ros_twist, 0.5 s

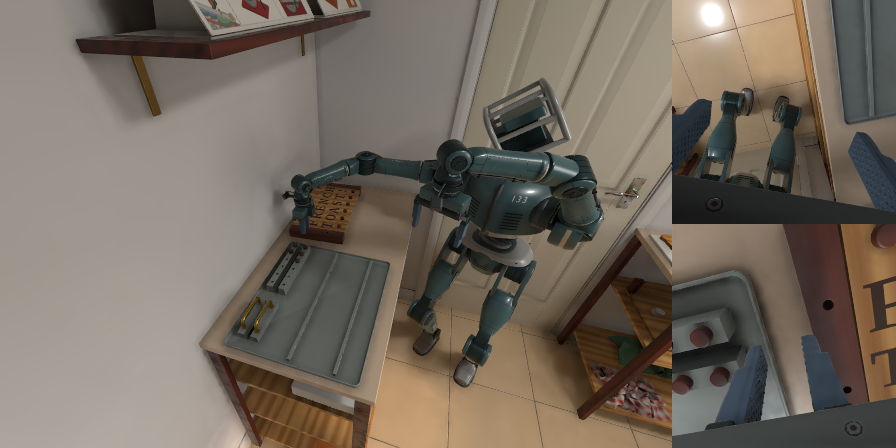R 481 -574 81, 0 0 -100, -90 -43 1, 29. L 480 -34 359, 0 0 -100, 0 -100 0, 110. Base. Camera 1099 212 854, -57 -56 -60, -70 72 -1

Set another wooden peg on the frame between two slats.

right_twist: {linear: {x: 0.145, y: 0.121, z: 0.001}, angular: {x: 0.00, y: 0.00, z: 0.12}}
right_gripper: {position: 0.029}
left_twist: {linear: {x: 0.000, y: 0.000, z: 0.000}, angular: {x: 0.00, y: 0.00, z: 0.00}}
left_gripper: {position: 0.110}
cmd_vel: {linear: {x: 0.000, y: 0.000}, angular: {z: 0.000}}
